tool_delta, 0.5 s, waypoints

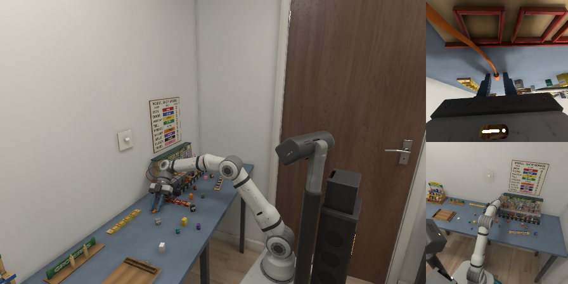R -294 607 938, -20 72 -67, 96 0 -28, 26. Base. Camera 622, 0 27 96, 100 1 0

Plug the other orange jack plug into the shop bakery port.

R499500499500501501474 B500500500
